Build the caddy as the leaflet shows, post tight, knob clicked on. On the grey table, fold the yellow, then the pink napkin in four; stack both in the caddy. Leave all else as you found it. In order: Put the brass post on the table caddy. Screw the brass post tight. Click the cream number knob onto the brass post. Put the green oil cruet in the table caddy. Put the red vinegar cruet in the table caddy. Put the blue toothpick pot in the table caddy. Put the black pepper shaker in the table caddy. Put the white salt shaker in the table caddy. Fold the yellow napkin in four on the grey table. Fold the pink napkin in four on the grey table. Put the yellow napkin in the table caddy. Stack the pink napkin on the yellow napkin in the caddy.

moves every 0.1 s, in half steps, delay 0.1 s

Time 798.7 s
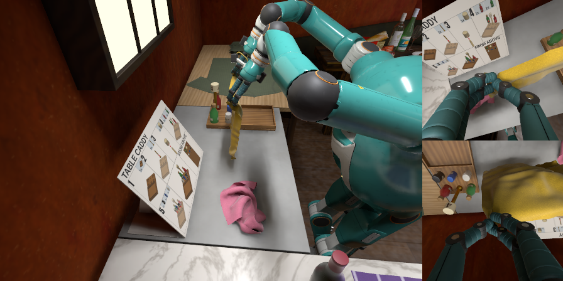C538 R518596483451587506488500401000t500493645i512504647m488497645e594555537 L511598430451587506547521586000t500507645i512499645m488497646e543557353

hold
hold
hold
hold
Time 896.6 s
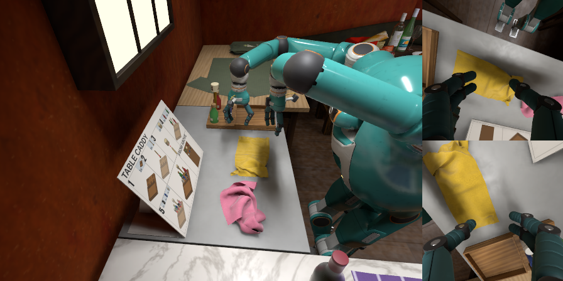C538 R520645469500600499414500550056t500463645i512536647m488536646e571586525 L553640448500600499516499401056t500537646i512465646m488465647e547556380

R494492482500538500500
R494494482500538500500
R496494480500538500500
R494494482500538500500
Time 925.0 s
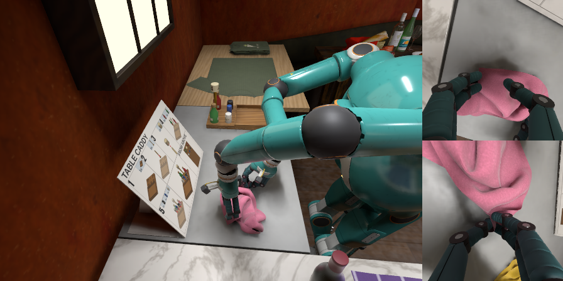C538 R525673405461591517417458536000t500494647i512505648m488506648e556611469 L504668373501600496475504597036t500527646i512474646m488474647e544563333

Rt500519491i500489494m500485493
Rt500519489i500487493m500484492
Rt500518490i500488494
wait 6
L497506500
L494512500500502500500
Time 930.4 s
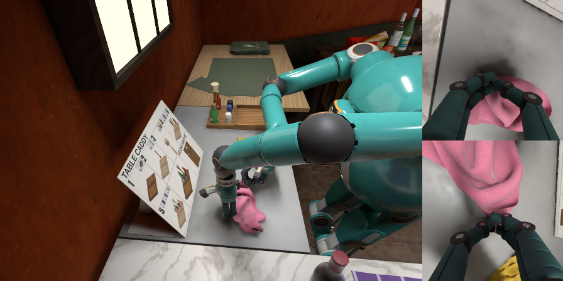C538 R525669406467594513414465536000t500496646i512504647m488505648e556609471 L503671372501600497478503597000t500510644i512497646m488498646e543567333

R487426518482494471500 L494422498508506497500
R487424518484494470500e494464534 L493420496508506497500
R486422519487494473500e492460525 L493416496507506498500
R483418520490492478500 L494414498503508500500
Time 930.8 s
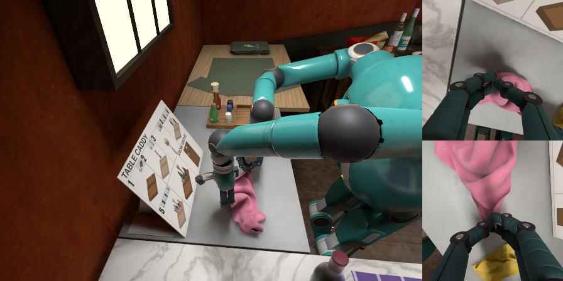C538 R523653409487599500407488535000t500497646i512504646m488505648e554603479 L501653372503600503482497598000t500510644i512497646m488498646e547560327

R480414523495492485500 L494410500500510500500e518460494
R476406524499490489500 L493404502500512500500e518458500
R475404526502490491500e496428499 L493404502497512500500
R473404525504490495500e498414499 L493404502496512502500
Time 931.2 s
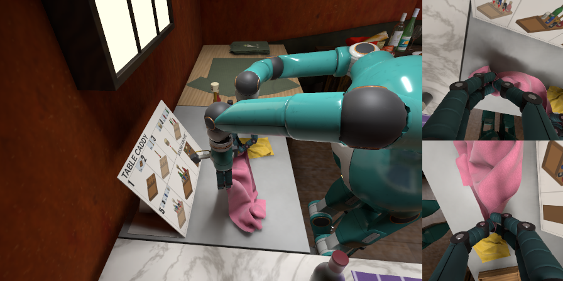C538 R518633414498600497404499529000t500497646i512504646m488505648e553593482 L500633372502600503490497599000t500509644i512497646m488498646e552551325

R469408526504488498500e503408497 L493408505496514502500
R464408530504486498500e505418491 L495408509496518502500
R460414531503486500500e508428488 L496414510496520502500
R458424530503486500500e509438481 L496424510499518502500
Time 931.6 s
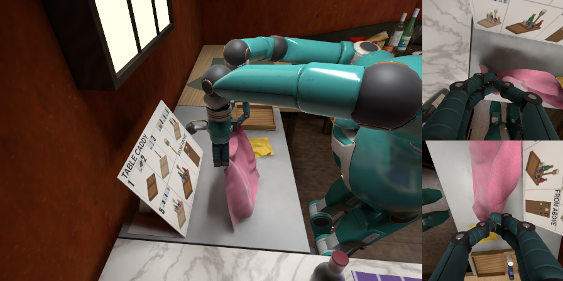C538 R511613421500600499402501520000t500497646i512504646m488505648e553574481 L499613373501600500502500600000t500509644i512497646m488498646e555544326

R462436525502488501500e509452481 L496438507500514500500
R474460517500490500500e506472484 L498460506498512499500
R485482508e502488491 L497480503
L499492502500502500500
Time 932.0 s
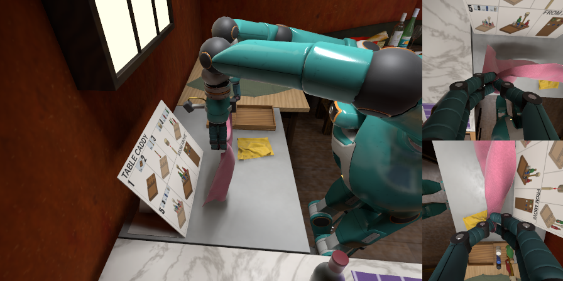C538 R505601426501600500401501512000t500497646i512504646m488505648e555564477 L498601374501600499512500599000t500509644i512497646m488498646e556540329

R500502500
hold
hold
hold
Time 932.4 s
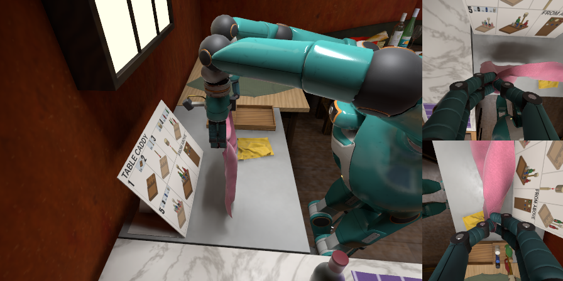C538 R504601426500600500401500512000t500497646i512504646m488505648e555563477 L498600374501600500512500599000t500509644i512497646m488498646e556540329

R500504500
hold
hold
hold
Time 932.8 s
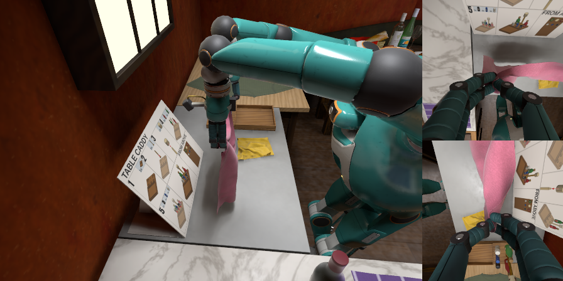C538 R504601426500600500401500512000t500497646i512504646m488505648e555563477 L498601374501600500512500599000t500509644i512497646m488498646e556540329

hold
hold
hold
hold
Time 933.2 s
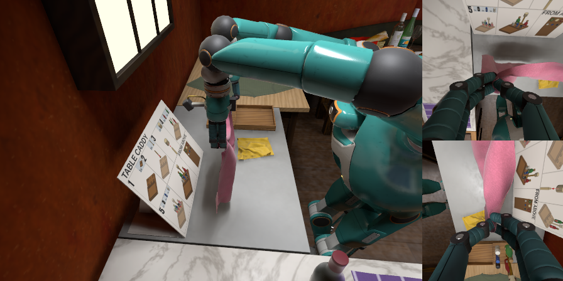C538 R504601426500600500401500512000t500497646i512504646m488505648e555563477 L498601374501600500512500599000t500509644i512497646m488498646e556540329

hold
hold
hold
hold
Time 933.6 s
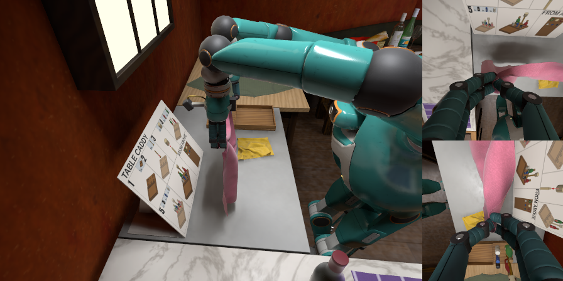C538 R504601426500600500401500512000t500497646i512504646m488505648e555563477 L498601374501600500512500599000t500509644i512497646m488498646e556540329

hold
hold
hold
hold
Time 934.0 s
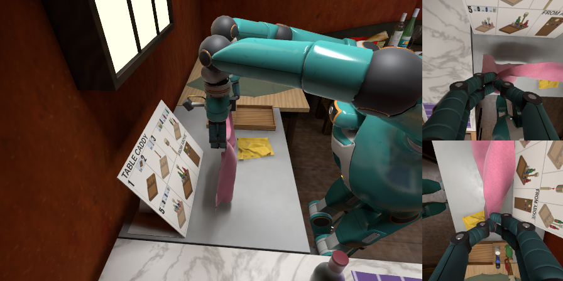C538 R504601426500600500401500512000t500497646i512504646m488505648e555563477 L498601374501600500512500599000t500509644i512497646m488498646e556540329

hold
hold
hold
hold
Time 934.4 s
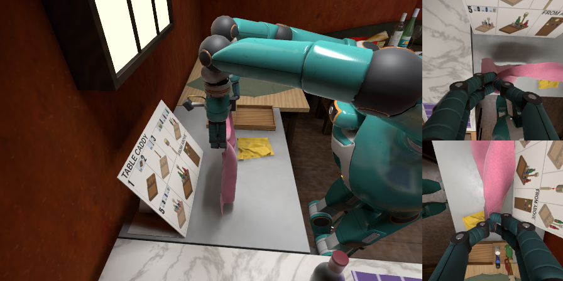C538 R504601426500600500401500512000t500497646i512504646m488505648e555563477 L498601374501600500512500599000t500509644i512497646m488498646e556540329

hold
hold
hold
hold
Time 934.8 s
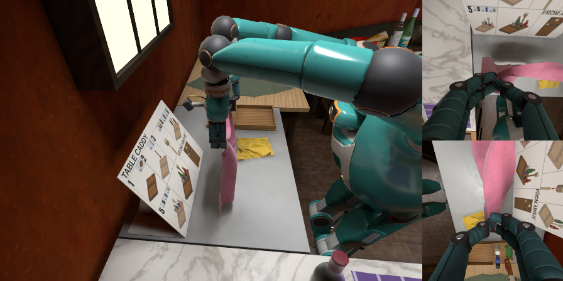C538 R504601426500600500401500512000t500497646i512504646m488505648e555563477 L498601374501600500512500599000t500509644i512497646m488498646e556540329

hold
hold
hold
hold
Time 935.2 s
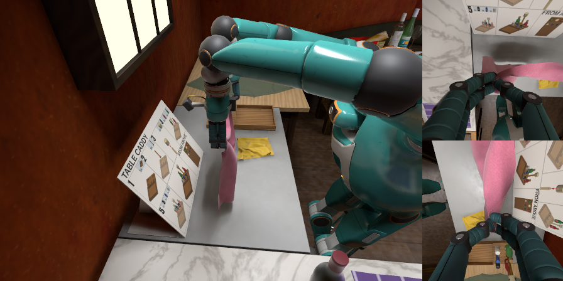C538 R504601426500600500401500512000t500497646i512504646m488505648e555563477 L498601374501600500512500599000t500509644i512497646m488498646e556540329

R499500502 L500500497
R500500506 L500500494
R501500511 L499500489
R502500513 L498500487
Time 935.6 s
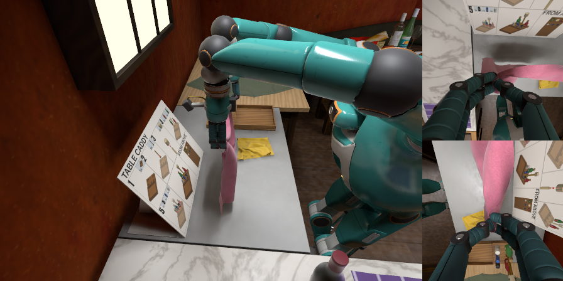C538 R504601426500600500401500512000t500497646i512504646m488505648e555563477 L498601374501600500512500599000t500509644i512497646m488498646e556540329

R502500513 L498500487
R501500511 L499500489
R501500508 L499500492
R500500497 L500500503
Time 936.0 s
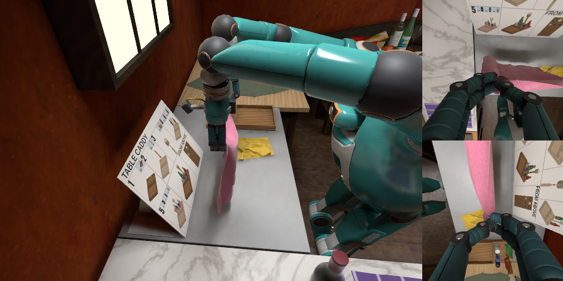C538 R505601429500600500401500512000t500497646i512504646m488505648e555564480 L498601371501600500512500599000t500510644i512497646m488498646e557540327

hold
hold
hold
hold
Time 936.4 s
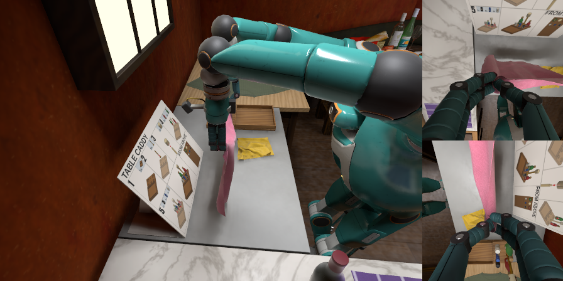C538 R505601428500600500401500512000t500497646i512504646m488505648e555564480 L498601372501600500512500599000t500510644i512497646m488498646e557540328

hold
hold
hold
hold
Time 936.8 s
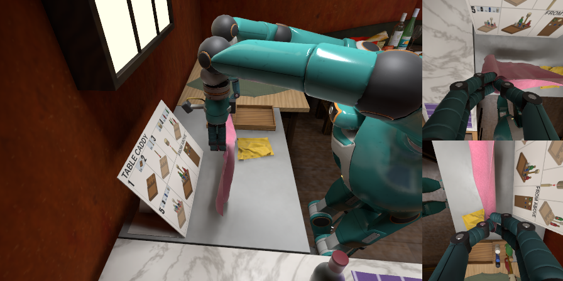C538 R505601428500600500401500512000t500497646i512504646m488505648e555564480 L498601372501600500512500599000t500510644i512497646m488498646e557540328

hold
hold
hold
hold
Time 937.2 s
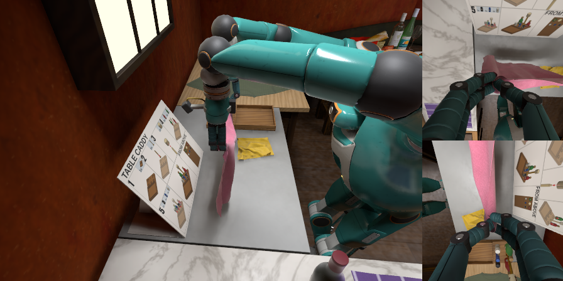C538 R505601428500600500401500512000t500497646i512504646m488505648e555564480 L498601372501600500512500599000t500510644i512497646m488498646e557540328

hold
hold
hold
hold
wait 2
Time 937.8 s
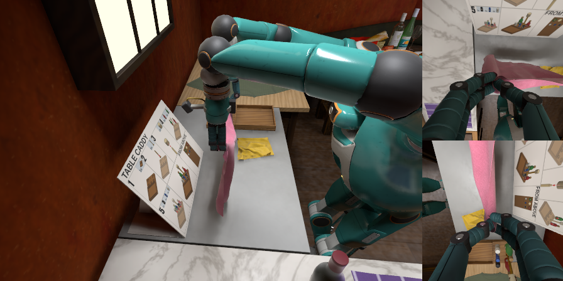C538 R505601428500600500401500512000t500497646i512504646m488505648e555564480 L498601372501600500512500599000t500510644i512497646m488498646e557540328

hold
hold
hold
hold
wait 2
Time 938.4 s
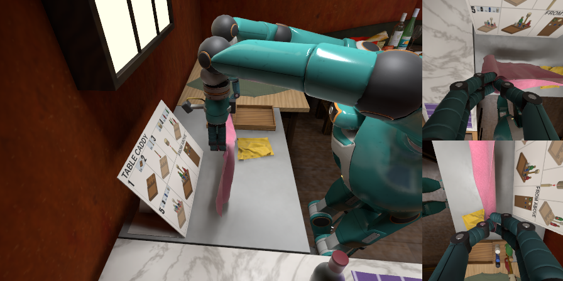C538 R505601428500600500401500512000t500497646i512504646m488505648e555564480 L498601372501600500512500599000t500510644i512497646m488498646e557540328

hold
hold
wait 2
R501506498 L502506501500506500500
R504512498 L504514501500514500500
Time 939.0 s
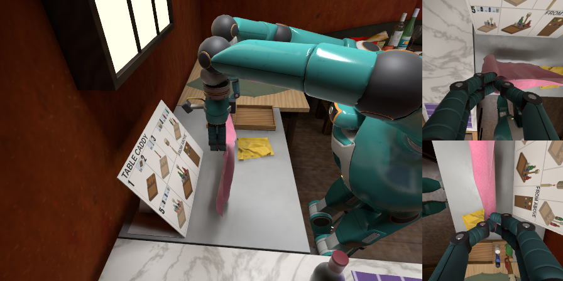C538 R505601428500600500401500512000t500497646i512504646m488505648e555564480 L498601372501600500512500599000t500510644i512497646m488498646e557540328

R505522497 L507522501502524501500
R508526497 L509526502502530501500
R512532495 L513532503500532500500
R518536494 L520536501500528500500
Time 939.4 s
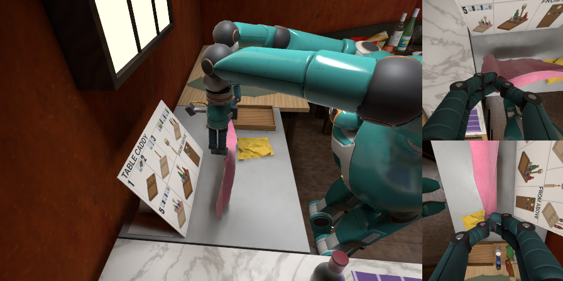C538 R506605428500600500401500512000t500497646i512504646m488505648e554566481 L499605372500600500528500596000t500510644i512497646m488498646e557542326

R534544495 L534546498502516501500
R549552495 L549554495502504501500
R559558496 L560560491500496500500e518502468
R561560497500500500500 L560560491500492500500
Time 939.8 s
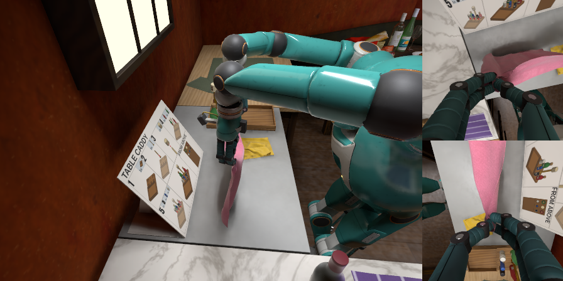C538 R513615426500600500401500512000t500497646i512504646m488505648e554572487 L506615372499600500540500592000t500510644i512497646m488498646e558544320

R562562496 L559560493500492500500
R561562494e505528525 L560562491498492499500
R561560494 L560562491500494497500
R561560494 L562560493501494498500
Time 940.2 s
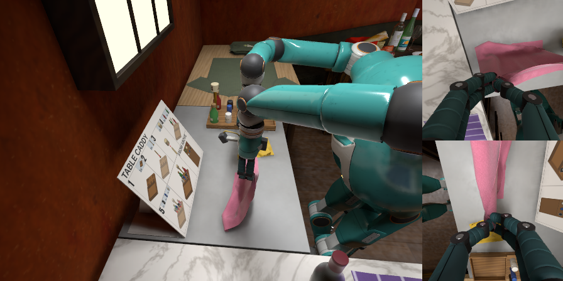C538 R528630425500600500401500512000t500497646i512504646m488505648e555580495 L521630370499600500535501594000t500510644i512497646m488498646e562546313

R561562494 L562562493500492500500
R558558494500500500500 L559558493500494500500
R548548497 L548548494500494500500
R535536496 L535536496
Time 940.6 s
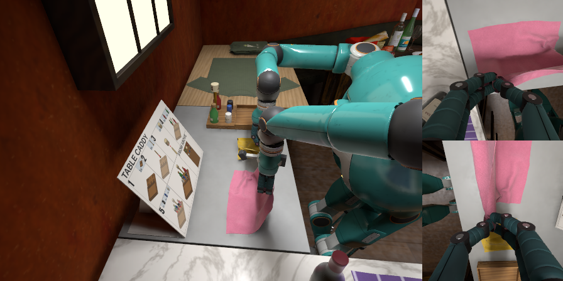C538 R539641424500600500401500512000t500497646i512504646m488505648e556586497 L533641369500600500531500595000t500510644i512497646m488498646e562549310

R518518497 L518518497
hold
L500500500
R500500500
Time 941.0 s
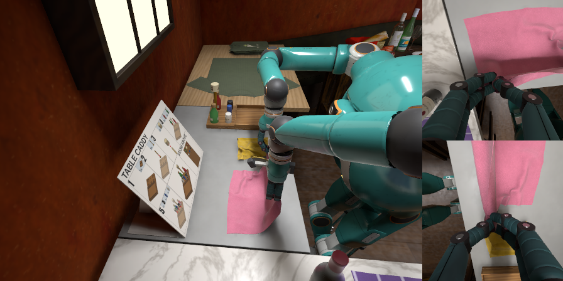C538 R544646423500600500401500512000t500497646i512504646m488505648e556589497 L538646368500600500529500596000t500510644i512497646m488498646e562550309

hold
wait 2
R500498500
hold
hold
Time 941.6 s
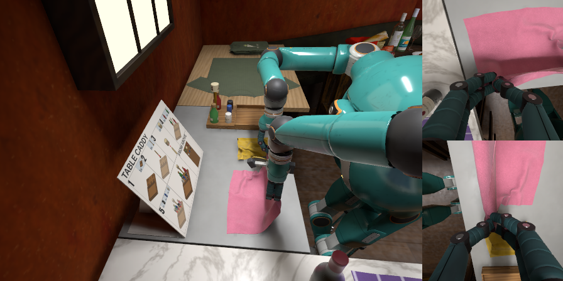C538 R544646423500600500401500512000t500497646i512504646m488505648e556589497 L537646368500600500529500596000t500510644i512497646m488498646e562550309

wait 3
R494502498500508500500 L494502498
R488504492500516500500 L487504491
R482508487500524500500 L479508487e497502503
R476510485500530500500 L472510484500502500500
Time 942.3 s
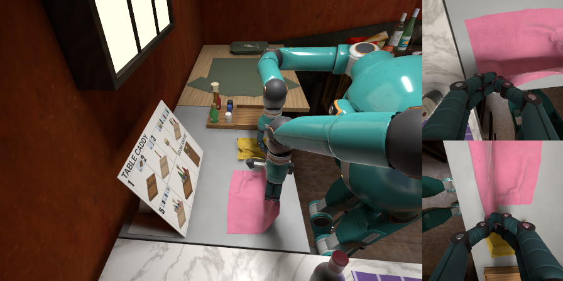C538 R543647423500600500402500518000t500497646i512504646m488505648e556589496 L536646368500600500529500596000t500510644i512497646m488498646e562551309

R473512482500534500500 L469510484
R470510482502536501500 L466510484500502500500
R472512484502536501500 L466514484
R472516486500536500500 L469516487500502500500
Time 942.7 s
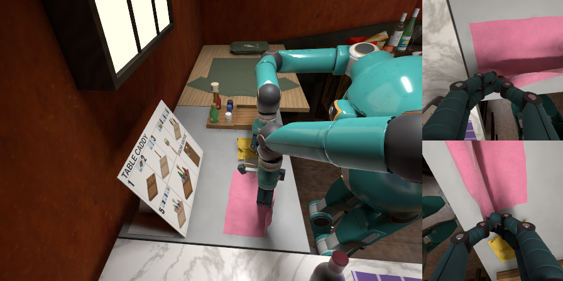C538 R537649419500600500409500541000t500497646i512504646m488505648e554591492 L530649364500600500530500595000t500510644i512497646m488498646e561552309

R472520489500536500500e497506485 L471518491
R471522494500536500500e498506487 L470520495
R473524498500536500500 L472524499
R474526499500536500500 L473526501
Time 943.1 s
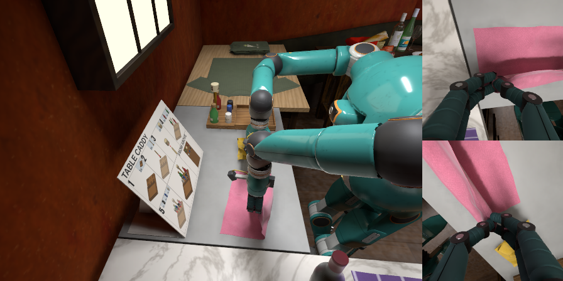C538 R531653417500600500423500564000t500497646i512504646m488505648e554592488 L523653362500600500531500595000t500510644i512497646m488498646e559555310

R473526501499536502500 L473526501
R473526501499536502500 L472526499
R473528501500536500500 L473526501
R475528502500536500500 L473526503500502503500
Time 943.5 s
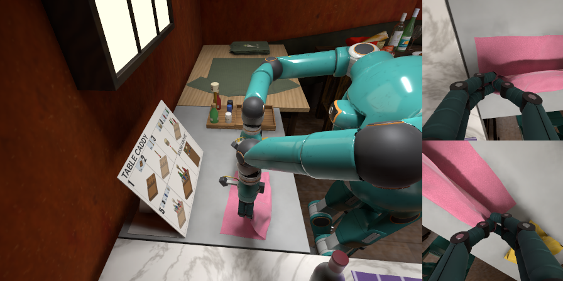C538 R525659417500600500443500582000t500497646i512504646m488504648e554596486 L517658362500600500531500595000t500510644i512497646m488498646e555559313

R478530507502532501500 L476530506e482514521
R481532510502528501500 L480532511
R483536517500526500500 L484536518500500500500
R484538521500522500500 L484538521
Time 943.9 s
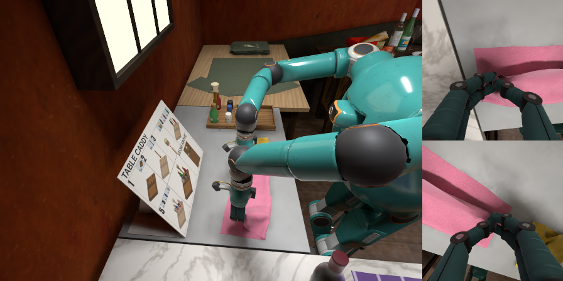C538 R520665418500600500465499594000t500497646i512504646m488504648e554600485 L512665363500600500532500595000t500510644i512497646m488498646e551563317

R486534522500520500500 L486536522
R489528519500516500500 L489530519
R494516510 L494516510
R499506504500504500500 L497504503
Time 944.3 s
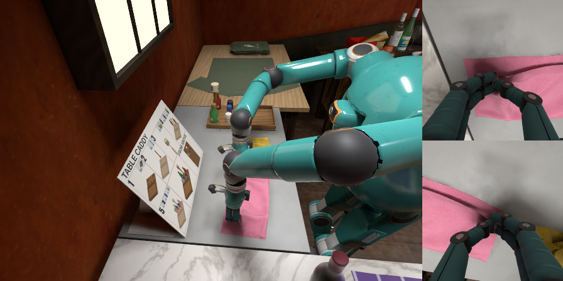C538 R517672422500600500479500598000t500497646i512504646m488504648e555604486 L509672368500600500532500595000t500510644i512497646m488498646e547568323

hold
hold
R510482498e498484506 L510482498
R522462496 L521462497
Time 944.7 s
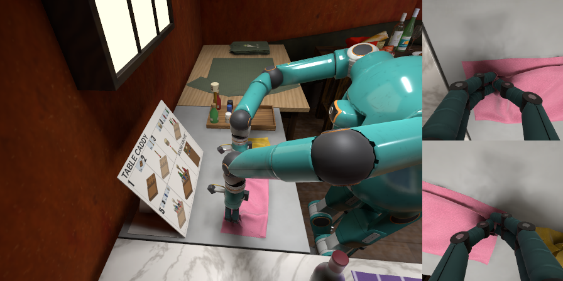C538 R517673423500600500481500598000t500497646i512504646m488504648e555605487 L509673368500600500532500595000t500510644i512497646m488498646e546569323

R534444495 L528444495
R541438496 L535438496
R544436495 L538434496e529456475
R545442494 L539440494e531458477
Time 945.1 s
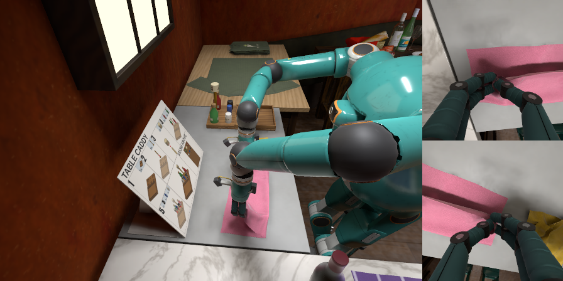C538 R524662422500600500481500598000t500497646i512504646m488504648e555599490 L514662367499600500532500595000t500510644i512497646m488498646e551561318

R546448492 L539446494e530464478
R549452492 L541450493
R549458492 L541454493
R542460494502498501500 L536456495
